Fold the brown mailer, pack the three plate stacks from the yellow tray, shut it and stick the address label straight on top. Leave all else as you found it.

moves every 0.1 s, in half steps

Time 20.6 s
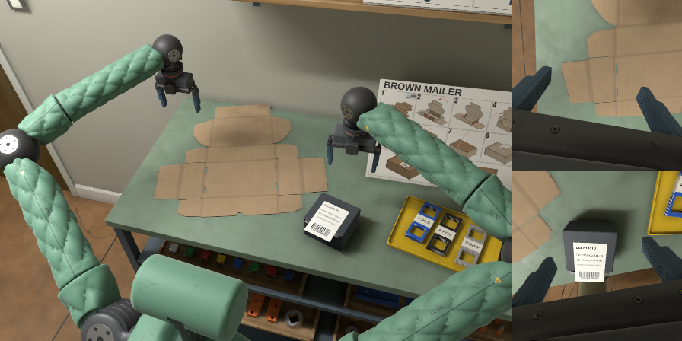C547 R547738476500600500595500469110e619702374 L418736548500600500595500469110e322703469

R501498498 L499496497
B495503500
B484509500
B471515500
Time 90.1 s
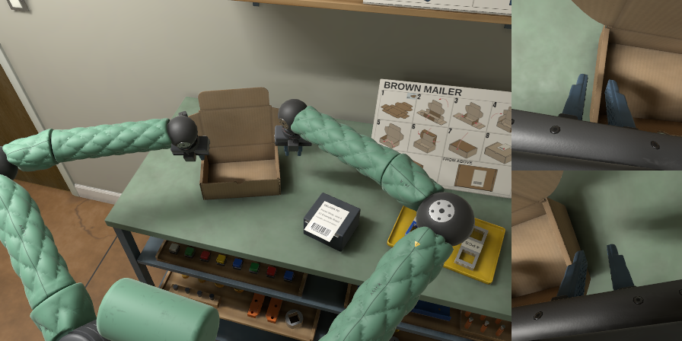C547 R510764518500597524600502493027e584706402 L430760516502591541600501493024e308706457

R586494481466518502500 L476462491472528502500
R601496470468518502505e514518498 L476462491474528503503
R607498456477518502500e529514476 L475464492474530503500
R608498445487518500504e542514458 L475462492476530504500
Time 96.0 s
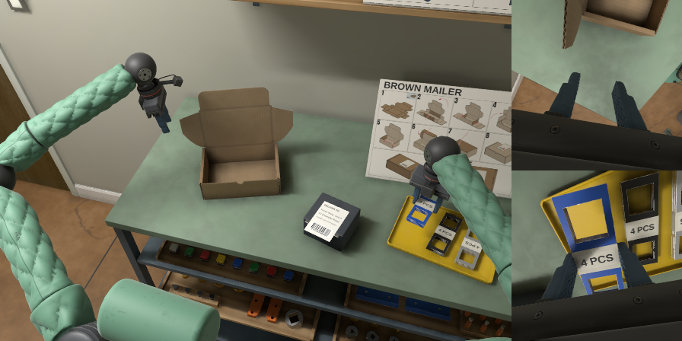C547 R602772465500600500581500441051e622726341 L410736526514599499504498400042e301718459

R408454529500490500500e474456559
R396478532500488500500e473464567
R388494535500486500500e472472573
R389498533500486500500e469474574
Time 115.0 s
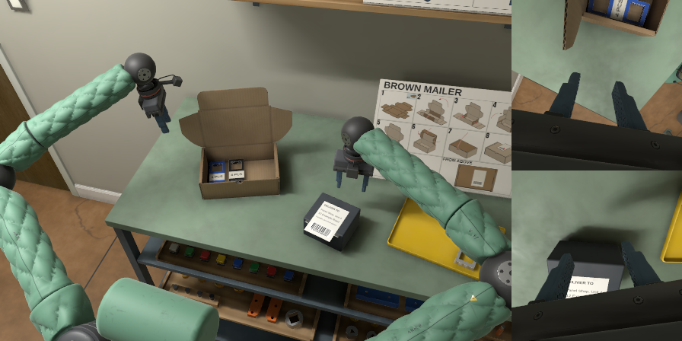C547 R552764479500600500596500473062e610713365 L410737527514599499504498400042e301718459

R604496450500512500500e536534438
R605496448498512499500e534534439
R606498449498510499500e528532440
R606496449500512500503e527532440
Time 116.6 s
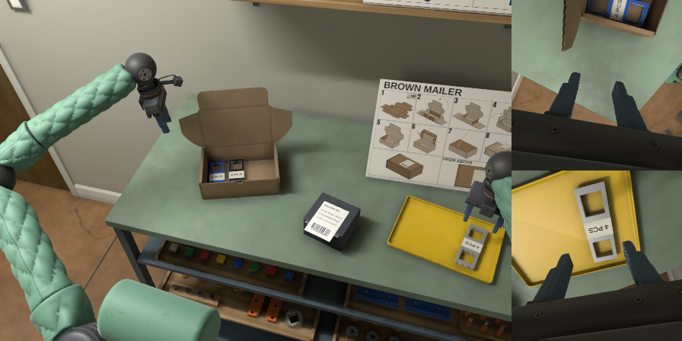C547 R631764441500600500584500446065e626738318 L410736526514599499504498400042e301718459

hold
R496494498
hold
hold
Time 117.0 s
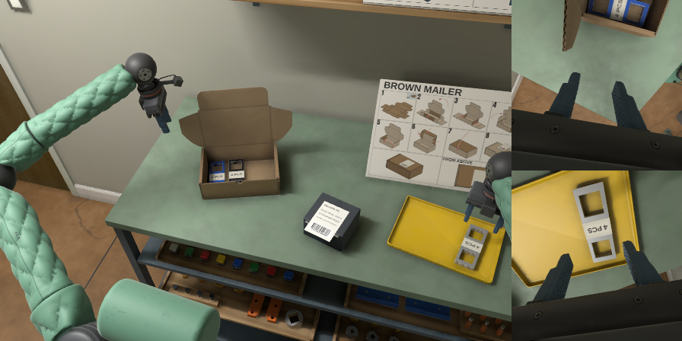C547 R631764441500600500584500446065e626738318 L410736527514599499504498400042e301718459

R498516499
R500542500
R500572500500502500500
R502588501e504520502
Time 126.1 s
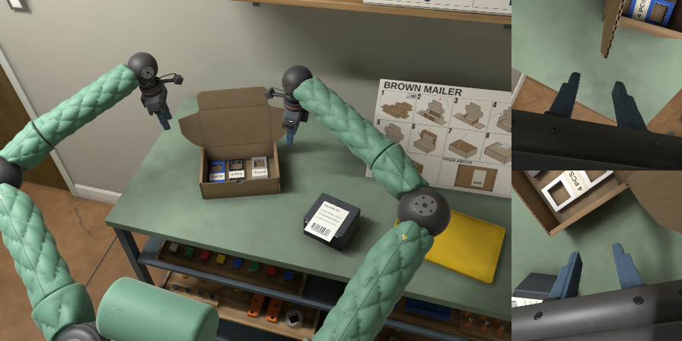C547 R507750521490600500526502597040e579716415 L408743538514599498505498400042e304721462

R537476549505464504500 L503504499
R538474565504464506500e455518547
R536476577502468505503e438516557
R524480576501476503500e423512563
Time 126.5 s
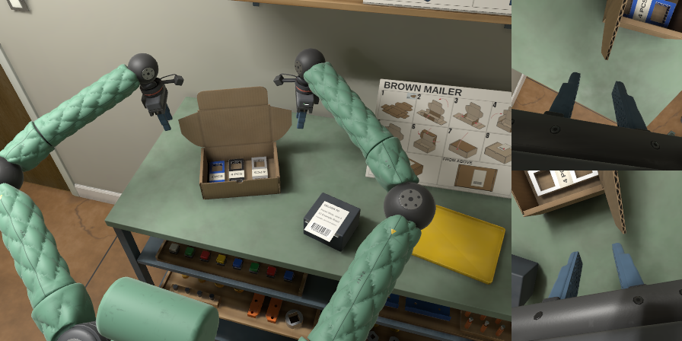C547 R515745537486599498499501600040e572719421 L408744538514599499505498400042e304721462

R510486562500486500500
R502492537
hold
hold
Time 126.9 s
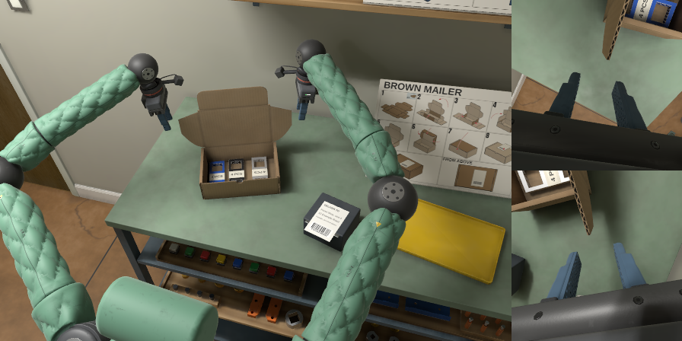C547 R516744544486599498495502600043e564719427 L408745539514599499505498400042e304721462

hold
hold
hold
hold
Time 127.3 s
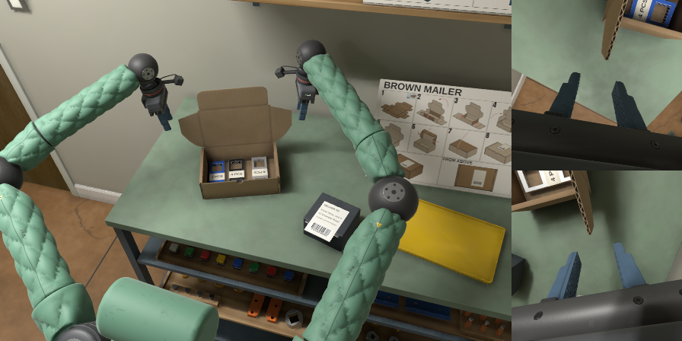C547 R515744544486599498495501600043e564719427 L408745539514599499505498400042e304721462

R502496496
R504496495 L504496495
R507496495 L507494495
hold
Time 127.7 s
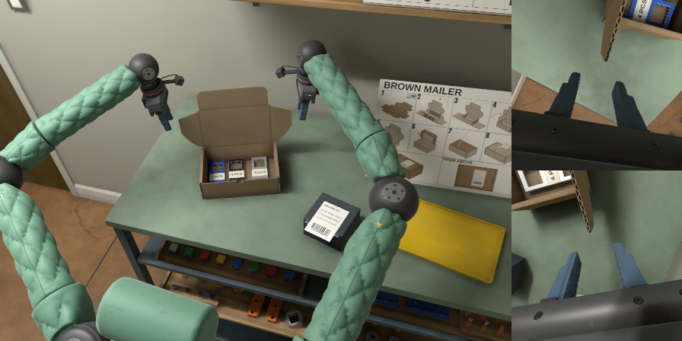C547 R516744543486599498495501600043e565719427 L408744538514599499505498400042e304721462

hold
hold
R482500496500500500497 L521500499500500500497
R461502493 L540502499e539492525
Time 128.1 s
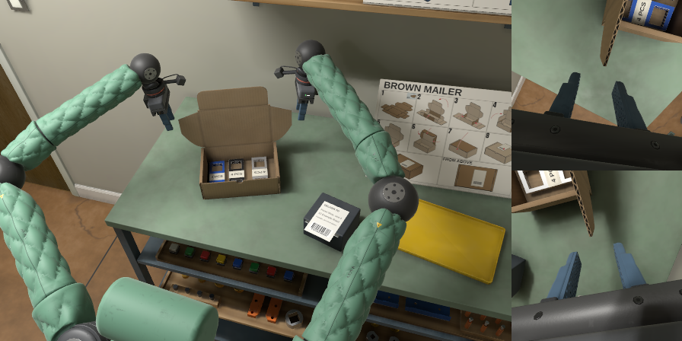C547 R514745543486599498495501600043e564719427 L411745538514599498505498400040e305721463

R446506492500500500495 L558504499e549486528
R444506493500500500480 L560504500502500501481
R457506493 L546508497
R472506493 L526508497
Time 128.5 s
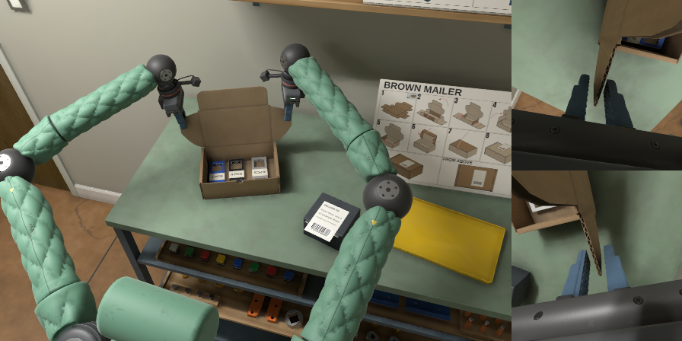C547 R504747543487599498495502600020e561719430 L421747539514599499505498400020e312718467

R491504496 L508504497
L504498495
hold
R504496497500500500480 L504496497500500500480
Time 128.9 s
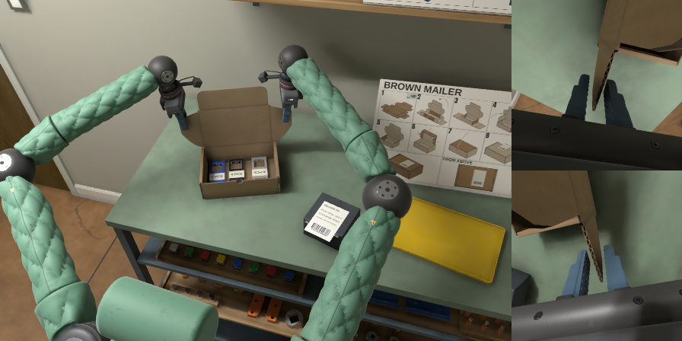C547 R503747542487599498495502600020e561720430 L421747539514599499505498400020e313719467

hold
L501496498
hold
hold
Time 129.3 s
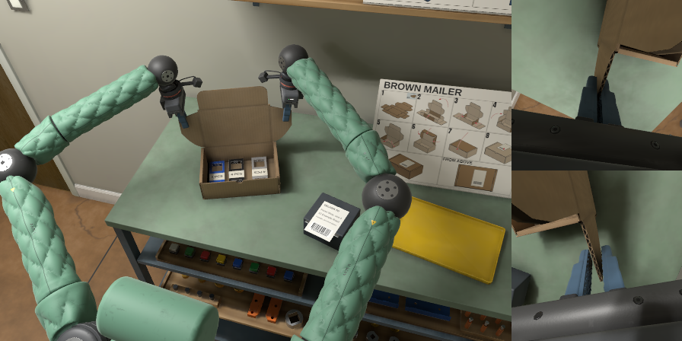C547 R503747543487599498495502600004e561720430 L422747539514599499505498400002e313719467

hold
hold
hold
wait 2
R502496492500510500500e490504506 L502496492500490500500
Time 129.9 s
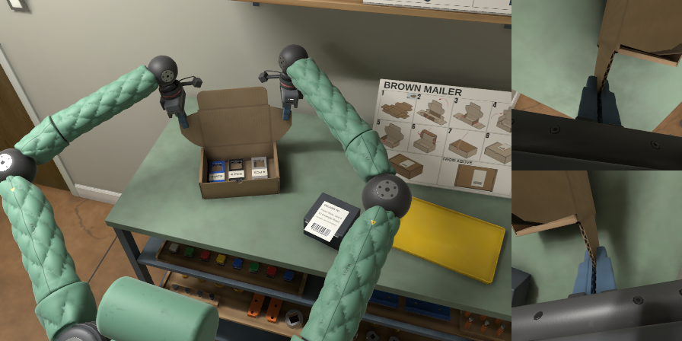C547 R503747543487599497495502600002e561720430 L422747539514599499505498400002e313719467

R502496487500520500500e496500503 L503496488500480500500
R501496485502528501500e503502499 L503496484500472500500
R500496482500534500500e503502499 L506496483500466500500
R498496481500538500500e504502497 L506496483500462500500
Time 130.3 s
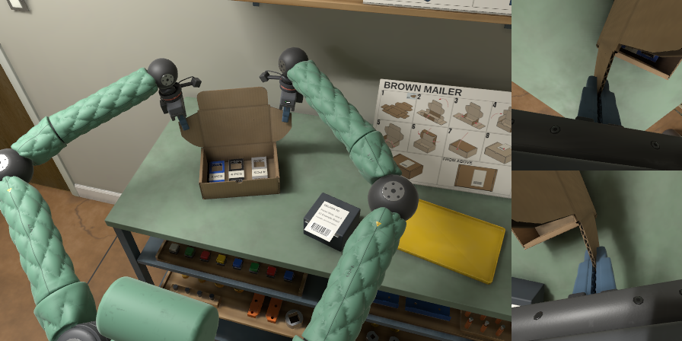C547 R503747540487599501517501599002e564718427 L422747536513599502526499404002e311717466

R496496480500540500500e504500497 L506496483500460500500
R496496480500538500500e502496496 L509496482500462500500
R493496481500538500500 L509496482500460500500
R493496481500540500500 L510496483500460500500
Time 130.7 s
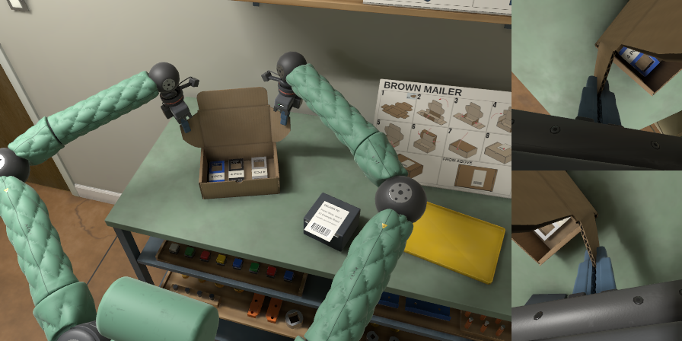C547 R502747537488599505543501590002e567715423 L423747533512599506552499415002e310715464

R493496483500538500500 L510496483499462502500
R493496483500538500500 L512496484500462500500e518486504
R493496483502538501500 L514496485500462500500
R491496482502538501500e494490499 L514496485500462500500
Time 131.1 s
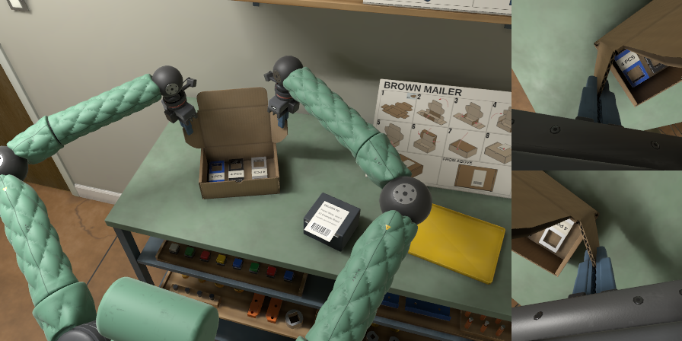C547 R500747534490599509567500575002e569713421 L425747530510599510573500432002e311712463

R490496484502538501500 L516496485500462500500
R489496486502538501500 L516496485500462500500
R487496485502540501500 L516496485502462501500e525482508
R488498483504538502500 L516498485502462501500e524480505
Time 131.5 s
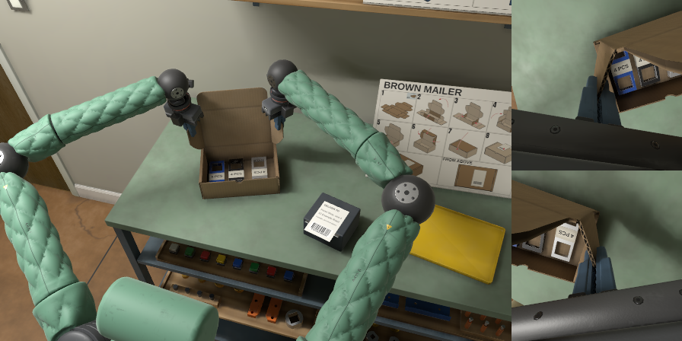C547 R497747531493599512585500553002e569709418 L428747528506599513589500455002e313708462

R488498483506538501500 L517498484504462500500
R488500483508538502500 L519498484507462499500
R488500483510538503500e498488495 L519500484507462499500
R488502483512536503500e499488493 L519502484510466498500
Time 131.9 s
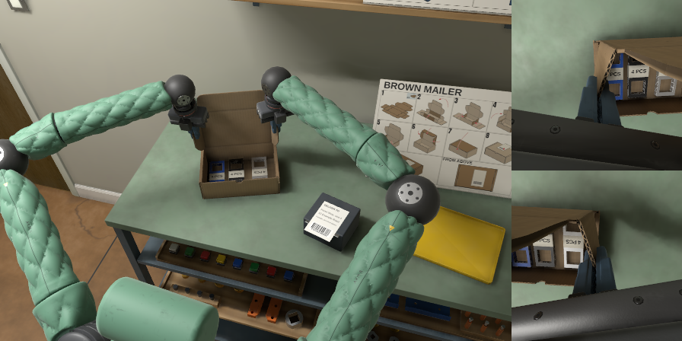C547 R495748528496598519596498529003e571705415 L431748526502598520598501481002e315704461

R486502482513534504500e502490492 L517502484512466499500
R487504481515534505500e507494490 L516504481514466498500
R488508479519532507500e511492485 L517506479520468496500
R492512476526524506500 L514512476526476497500
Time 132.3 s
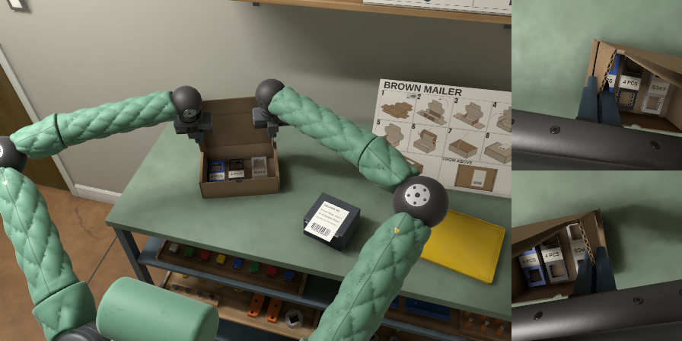C547 R492750525498595532600500505003e573701410 L434750522499595532600500504002e317700459

R496516471531516506500 L511516472532484498500
R500520471536510504500 L507520472536490499500
R502522472536504504500 L504522473537496502500e500492496
R503526475539500503500 L501528474539500503500e502492496
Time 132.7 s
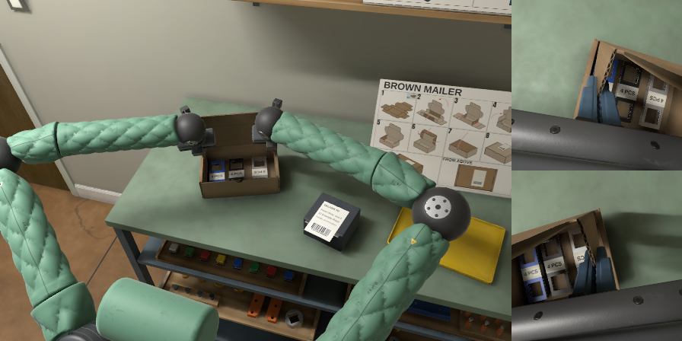C547 R491755520498583555600502500003e581700401 L435755517497583555600498509002e315698457

R503528475537500502500 L501528474539500503500
R502530477537500502500 L502530477537500502500
R503532479537500502500e529528485 L502532481539500503500
R501532483539500503500e528536493 L501532483539500503500
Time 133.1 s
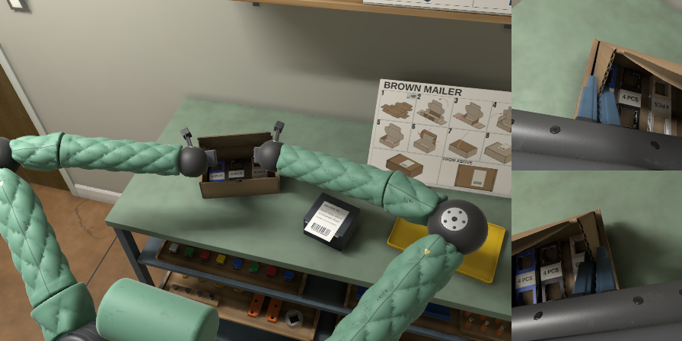C547 R492761516497565576600503501003e589704395 L435761513496565576600497508002e315697456

R501532483537500502500e528548502 L501532483537500502500
R502526487530500503500e524552509 L502526486530500501500
R502520492521500501500e519546511 L503520490523500502500
R502504496506500501500e503516508 L502504496506500501500
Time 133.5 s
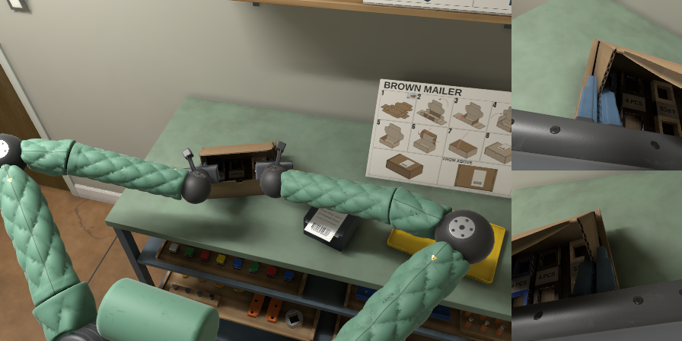C547 R492767514496548588600504502003e594712395 L435767511495548588600496508002e319698459

R500490500489500499500 L500490500491500500500
R498476504477500498500 L498478504477500498500e493496492
R497472505472500498500 L498472508472498498500
R498470508472500498500 L499470511470498497500
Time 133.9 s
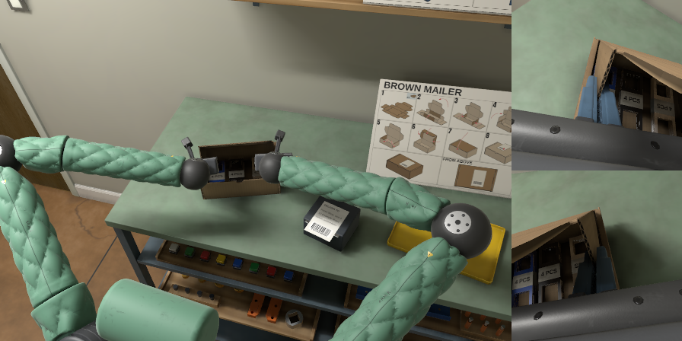C547 R492762515497563578600503501003e591705394 L435762512495562578600497509002e317696457

R499470511472500498500 L498470513472500498500
R499474511478502500500 L499474511476500500500
R501480507485502499500e480488515 L501480507483500499500
R501486503491500500500e486494511 L502486501
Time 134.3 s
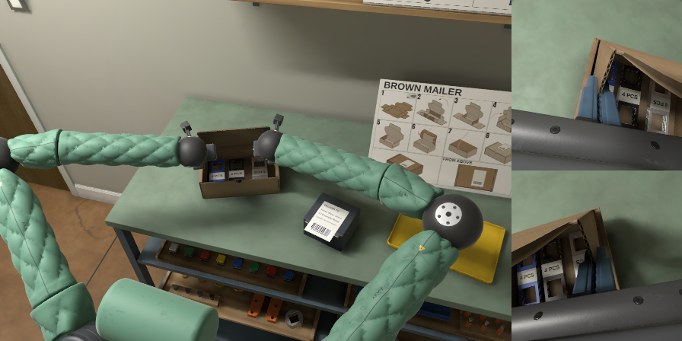C547 R492758517498575566600503501003e585699396 L435759515496575567600497509002e315697456

hold
L502494496502500501500
hold
hold
